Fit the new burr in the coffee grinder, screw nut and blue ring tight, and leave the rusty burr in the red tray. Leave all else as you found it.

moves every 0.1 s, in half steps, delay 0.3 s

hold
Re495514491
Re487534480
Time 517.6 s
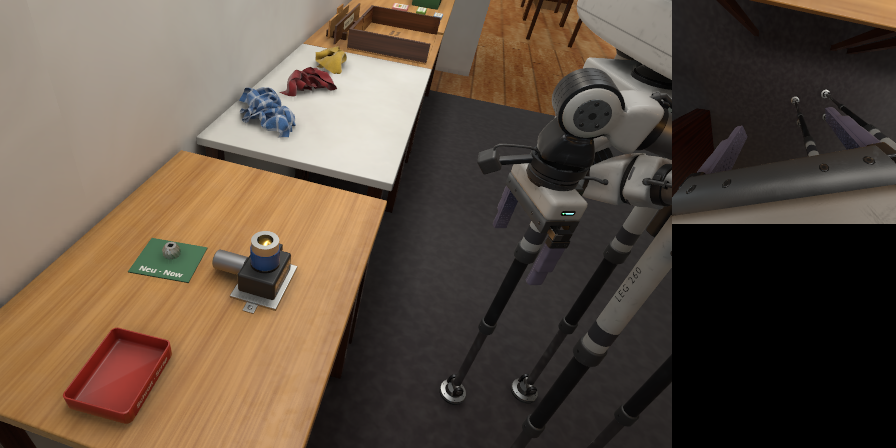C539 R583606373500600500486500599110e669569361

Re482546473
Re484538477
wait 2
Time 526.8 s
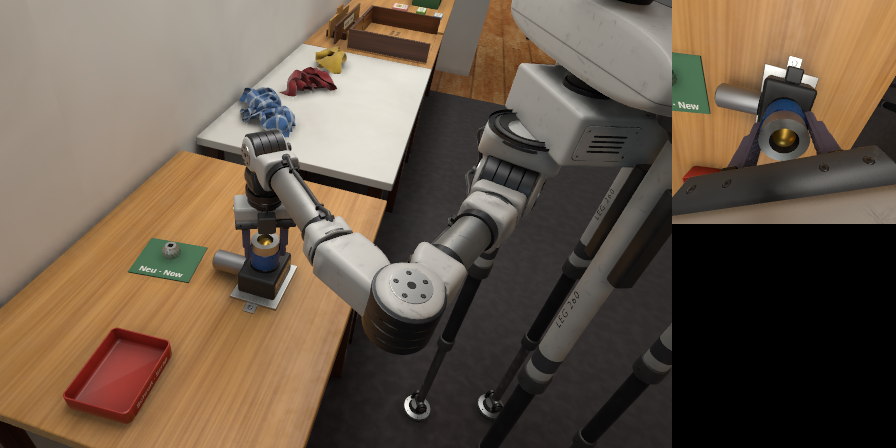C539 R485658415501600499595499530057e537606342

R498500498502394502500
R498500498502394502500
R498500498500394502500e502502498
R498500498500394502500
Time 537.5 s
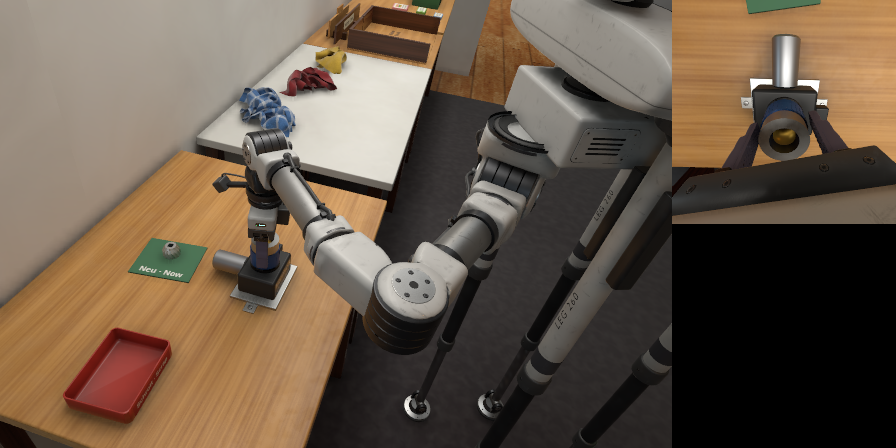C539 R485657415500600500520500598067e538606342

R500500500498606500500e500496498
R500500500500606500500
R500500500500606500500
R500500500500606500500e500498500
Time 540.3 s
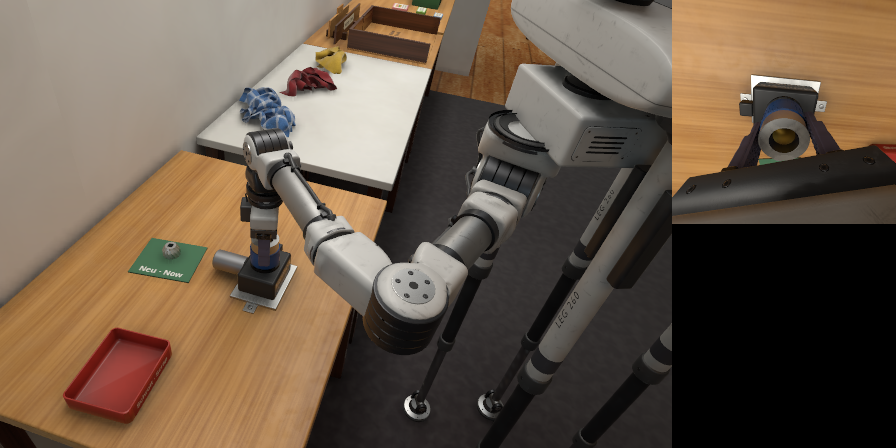C539 R485657415500600499517499401057e537606342

R500500500502388500500e502502498
R500500500502388500500
R500500500502388500500e505500495
R500500500502388502500
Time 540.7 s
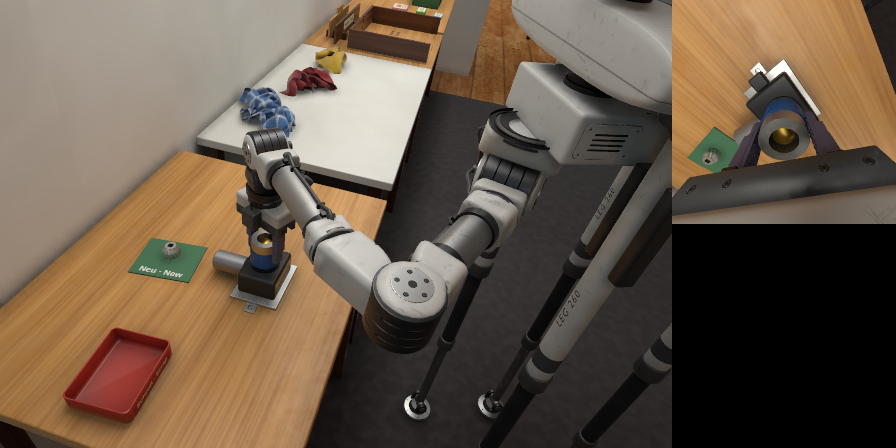C539 R485657415500600499589499454057e537605342

R500500500502388502500e502498498
R500500500502388502500
R500500500502388502500e505500497
R500500500502388502500
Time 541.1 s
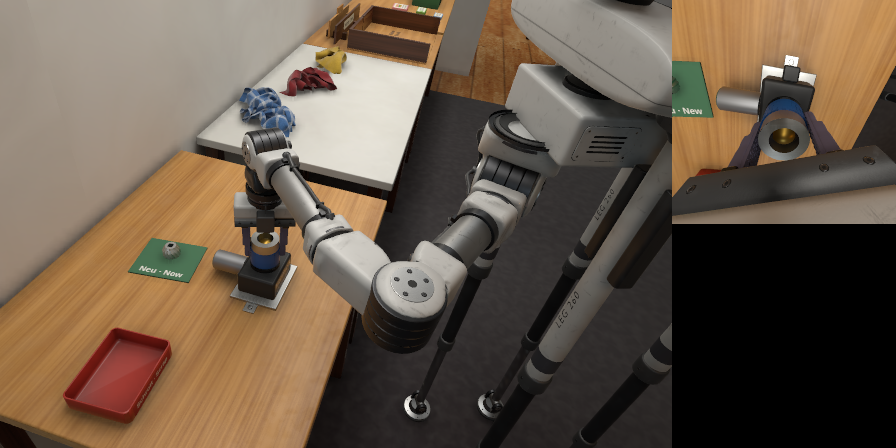C539 R485657415501600499594500534057e537605342

R500500500502388502500e505500497
R500500500500388502500
R500500500500388502500e500498500
R500500500500386500500
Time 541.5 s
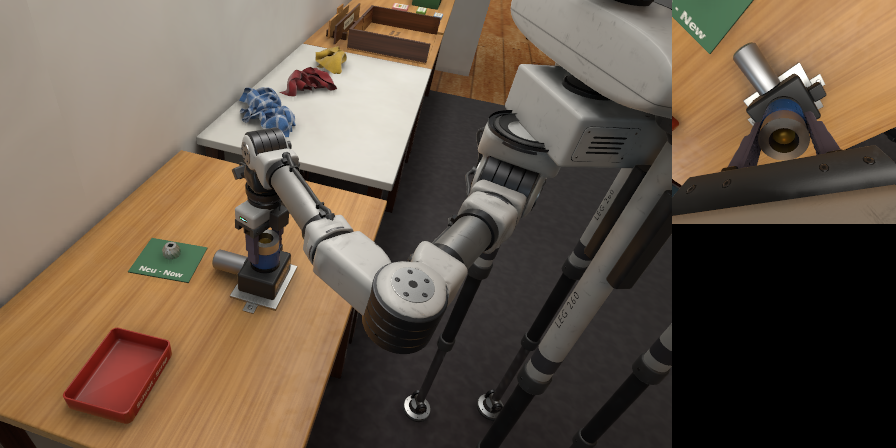C539 R485657415501600500548500588057e537605342

R500500500500388500500e500498500
R500500500500388500500
R500500500500388500500e500496500
R500500500502388500500
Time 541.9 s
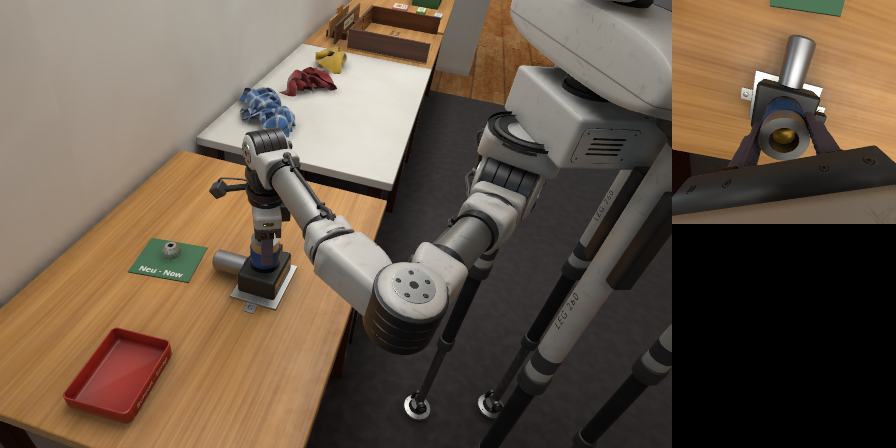C539 R485657415500600500468500595057e537605342

R500500500502388500500e502496498
R500500500502390500510
R500500500502406500500
R500500500502426500500
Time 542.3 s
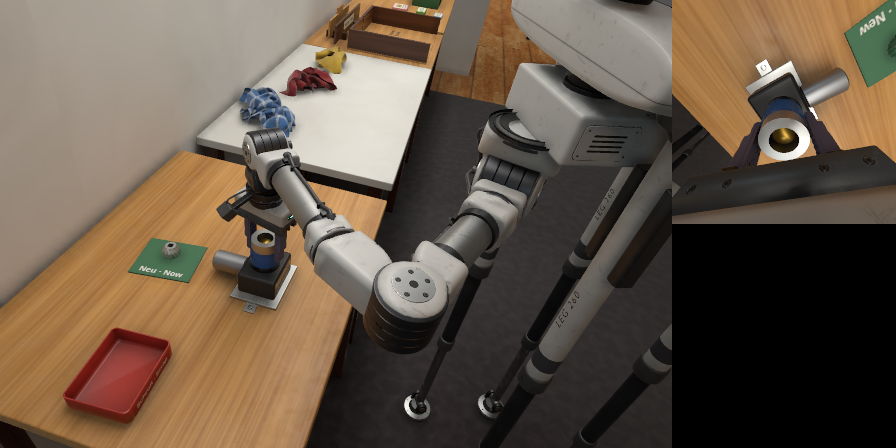C539 R485657415500600500409500541057e537605342

R500500500502458500500
hold
hold
hold
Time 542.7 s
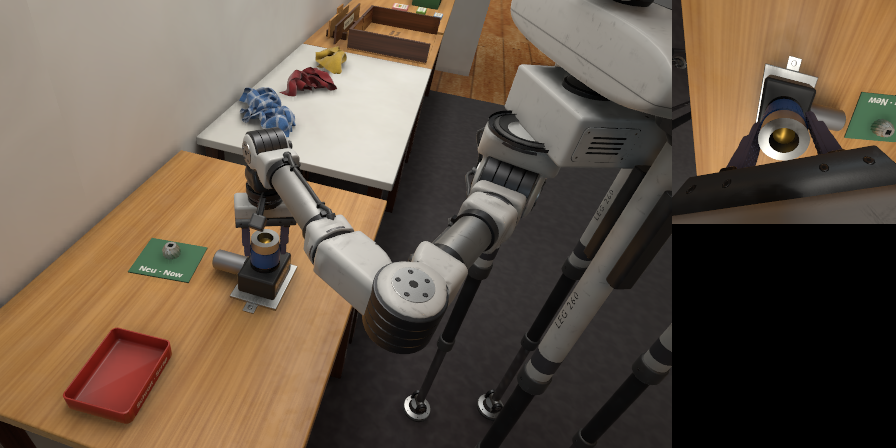C539 R485656415500600500405500469067e538605342

hold
R500500500500516500500
R498500500498534502500e498492502
R498500500498562502500
R500500500500588500500e500494500
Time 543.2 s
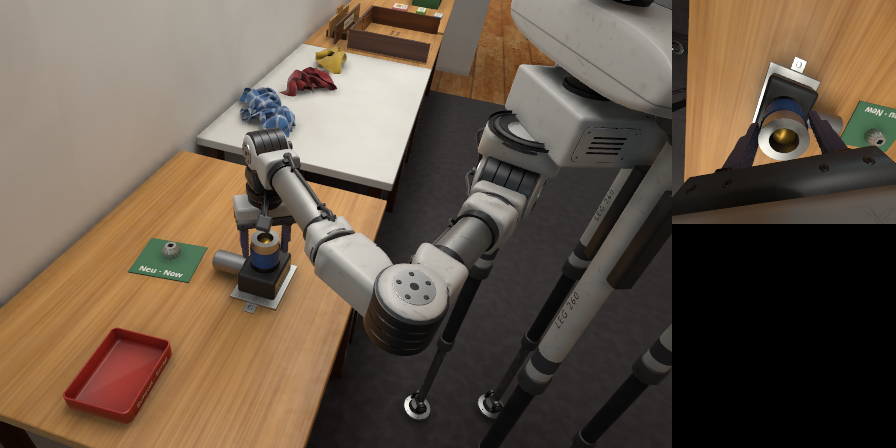C539 R485656415500600500405500468067e538606341

R500500500500600500500
R500500500500602500500
R500500500498602500500e500502500
R500500500498602500500
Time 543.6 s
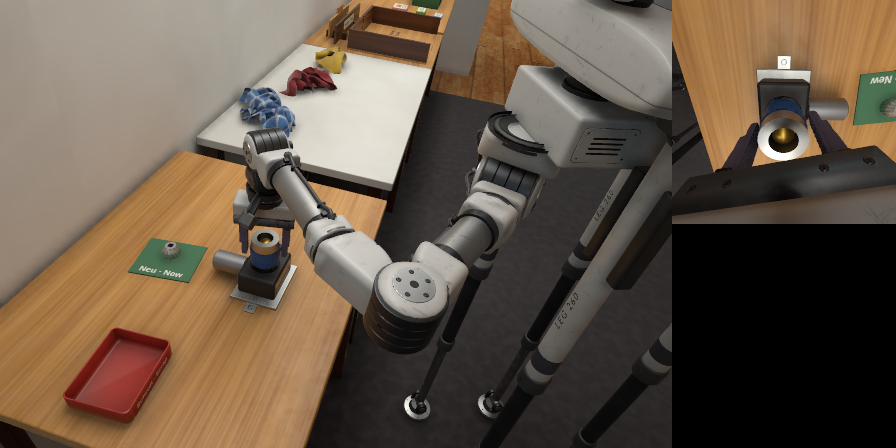C539 R485656415500600500401500510067e538605341

R500500500500602500500e500494500
R500502500500602500500
R500498500498602500500
R502498500498600500500e498498502
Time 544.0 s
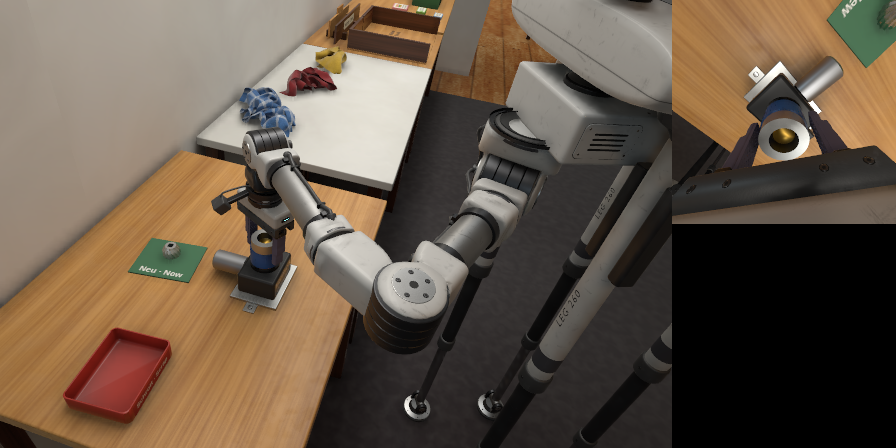C539 R485656415500600500434500575067e538605342

R500500500500588500500
R500500500500570500460
R500500500500542500460
R500500500500514500460
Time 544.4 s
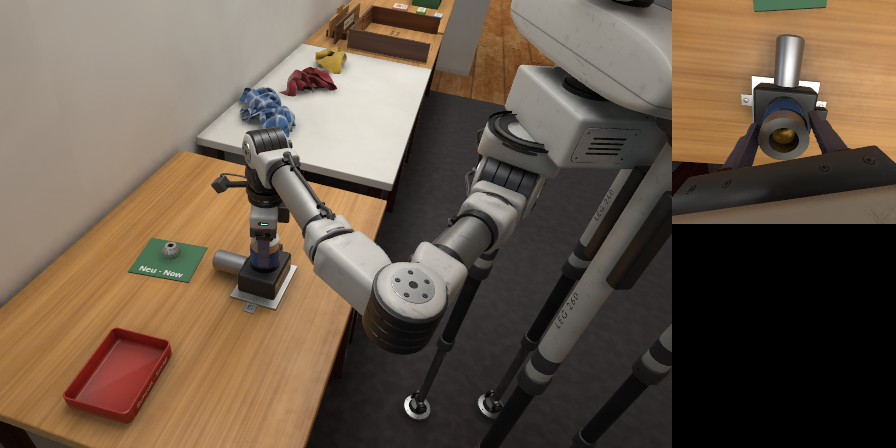C539 R485656415500600500511500599067e538605342

R500500500500476500500e500494500
R500500500500442500500
R500500500500420500460
R500500500500408500490e500498500
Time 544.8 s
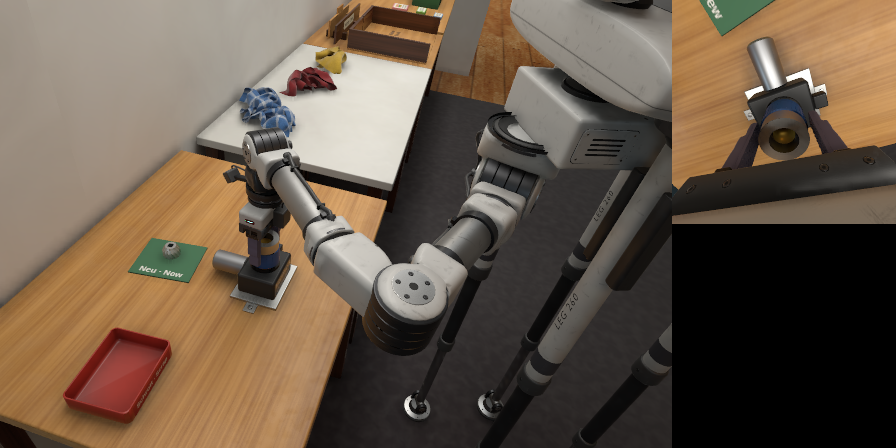C539 R485656415500600500534500594063e537605342

R500500500500404500490
R500500500502404500490e502494498
R500500500502404500500
R500500500502404500500
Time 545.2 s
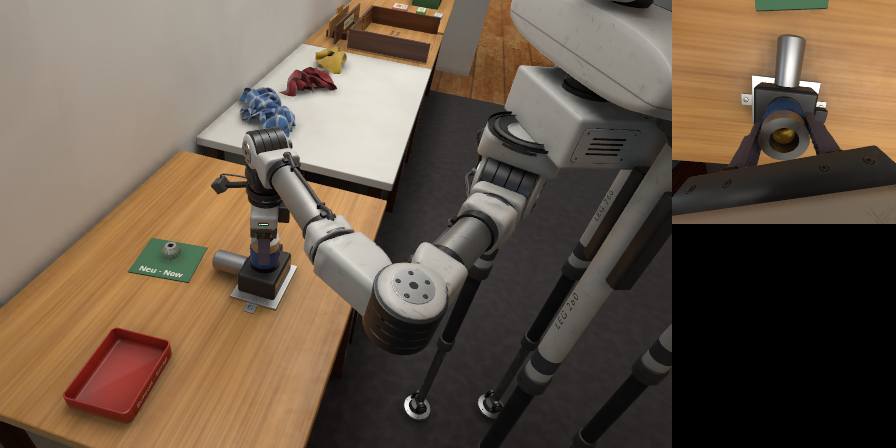C539 R485656415500600500483500599056e537605342

R500500500502404500500
R500498500502404500500e502496498
R500498500502404500500
R500496500502406500500
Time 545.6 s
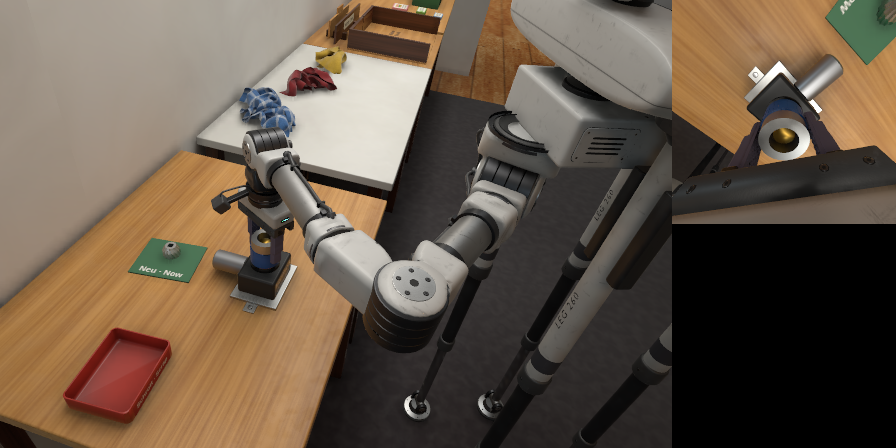C539 R485656414500600499423500564056e537605342

R500496500502416502500
R500496500502430502500e502494498
R500498500500460500500
R500498500500486500500
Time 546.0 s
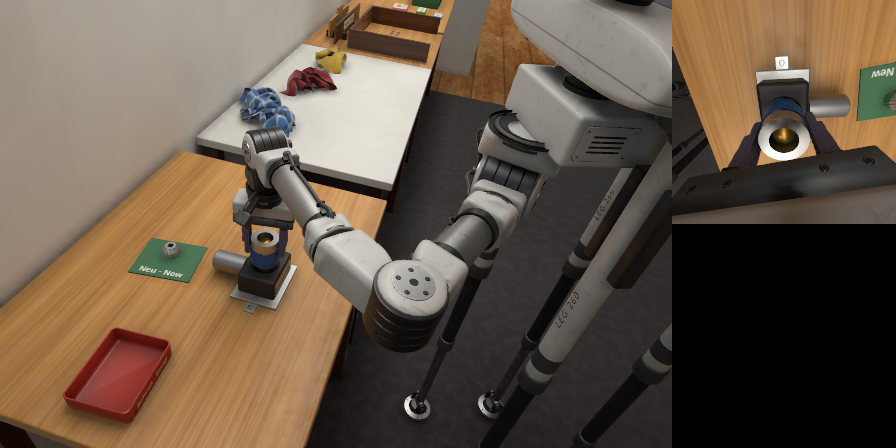C539 R485656415500600499400500500056e537604342

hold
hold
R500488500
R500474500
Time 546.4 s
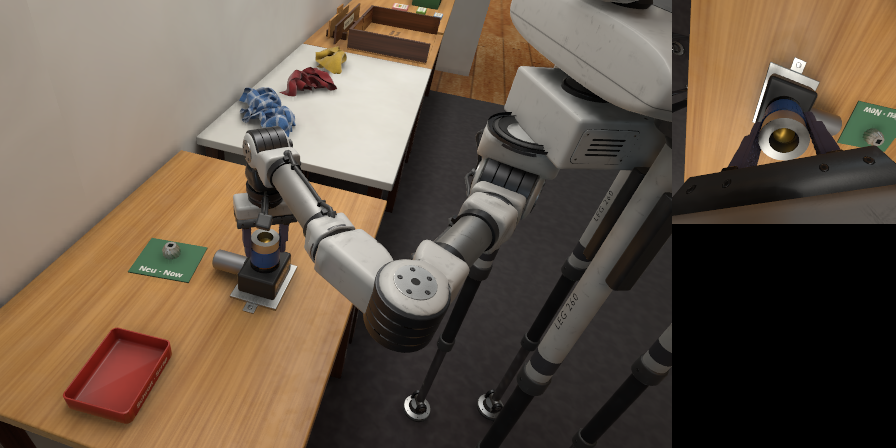C539 R485656414500600500406500467056e538604341

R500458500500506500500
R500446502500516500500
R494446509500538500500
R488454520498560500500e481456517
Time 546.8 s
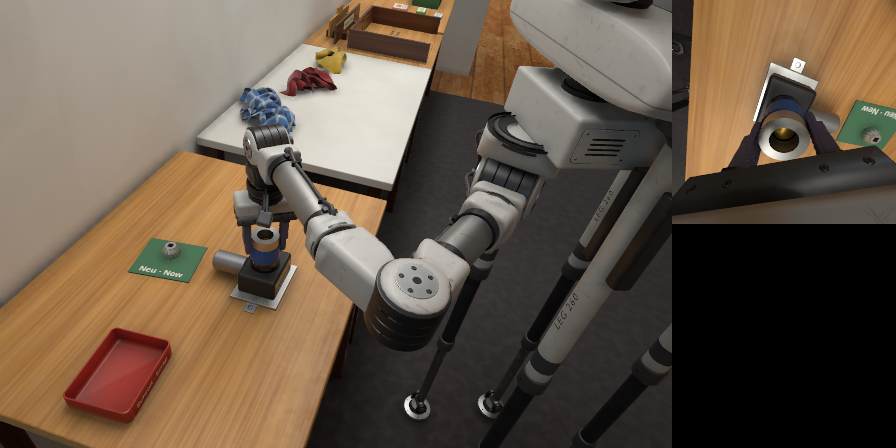C539 R485652414499600500405499468057e538602341

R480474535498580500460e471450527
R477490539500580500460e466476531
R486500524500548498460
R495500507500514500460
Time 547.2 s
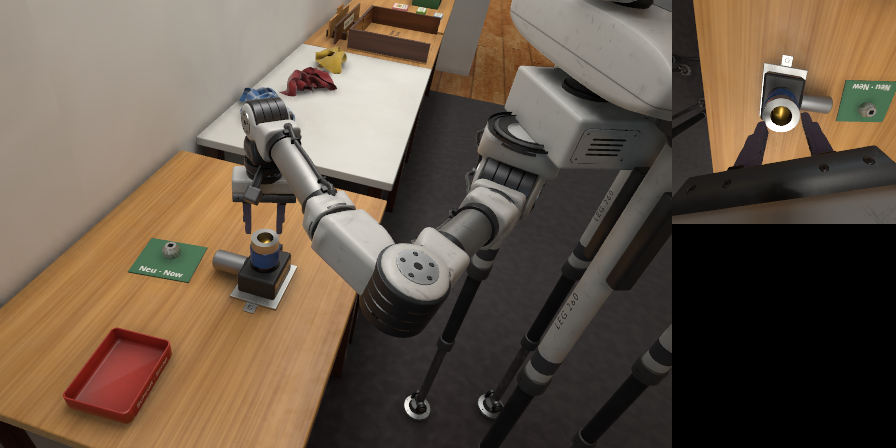C539 R483641417499600500400499501046e534594345

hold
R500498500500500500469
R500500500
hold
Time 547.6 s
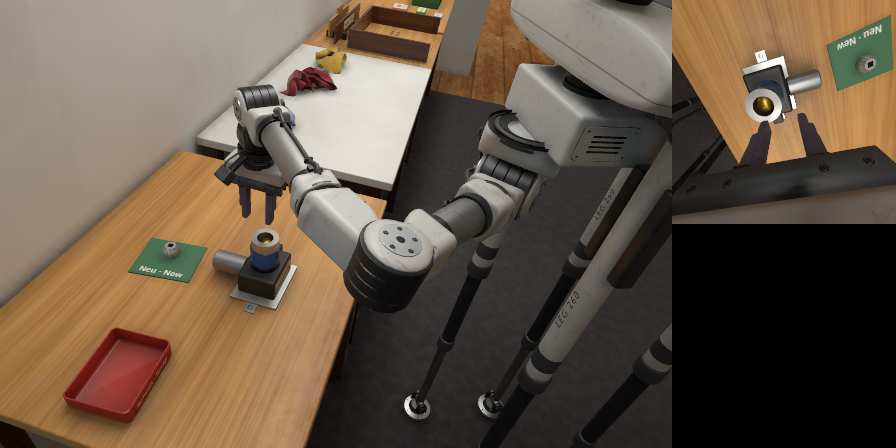C539 R481641422500600500405500530031e531594347

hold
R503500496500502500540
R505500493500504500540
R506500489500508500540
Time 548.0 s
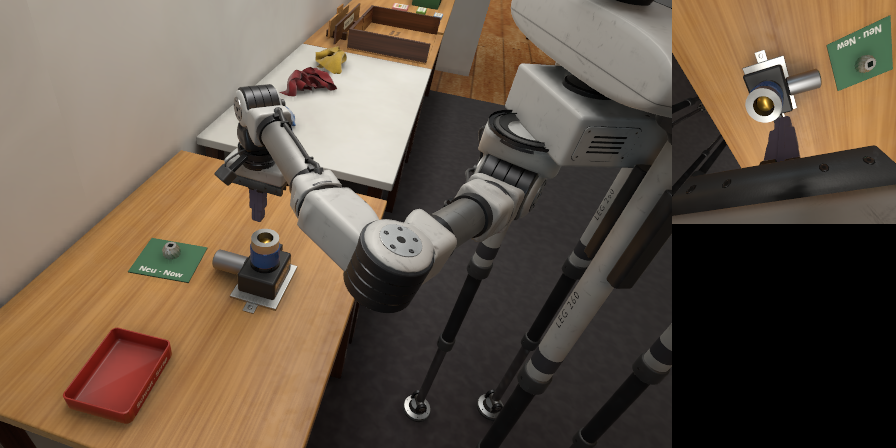C539 R481641422500600500405500530000e531594347

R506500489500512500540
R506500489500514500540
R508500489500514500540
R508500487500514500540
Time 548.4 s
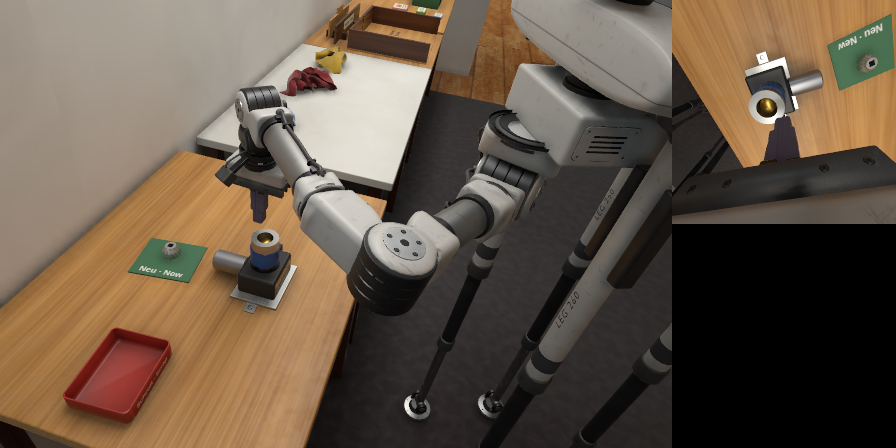C539 R482641420500600500406500534002e532594346

R506500487500516500540
R506500489500516500500
R508502489500514500500
R508506489500514500500
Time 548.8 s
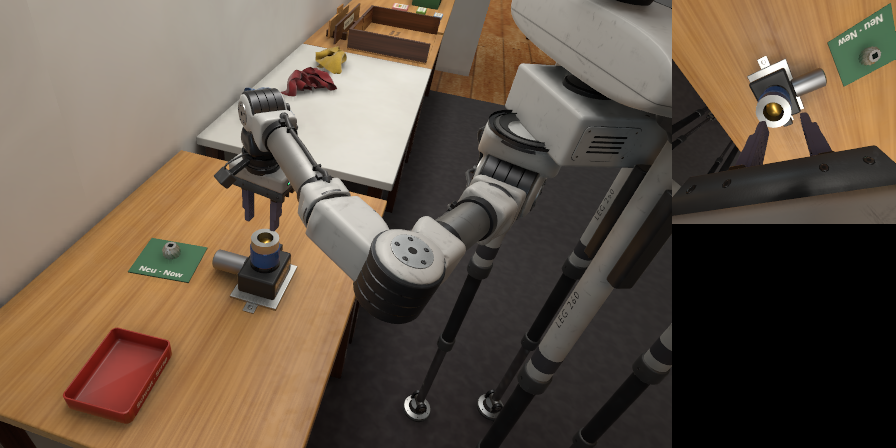C539 R483641418500600500409500543052e534595344

R506514489500516500500
R503530492500516500500
R500544498500514500500e505520495
R500550500500514500500e500520500
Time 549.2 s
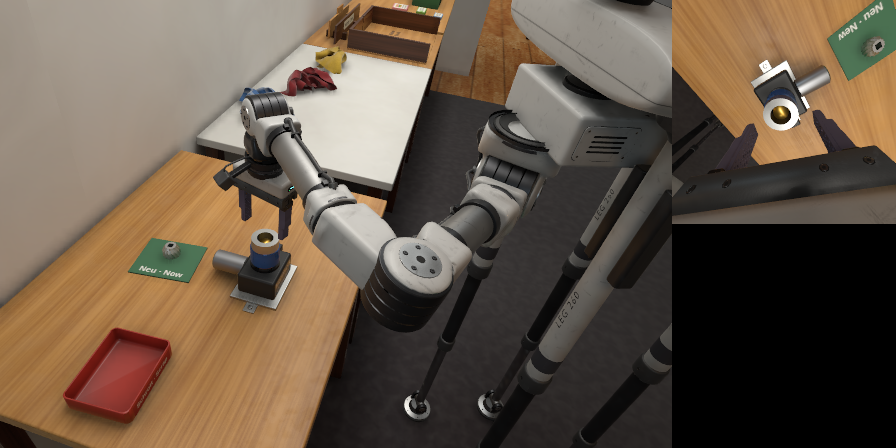C539 R485642415500600500415500552078e537596343

R500548500500512500500e500522498
R500540500500510500500
R500530500
R500514500500502500500
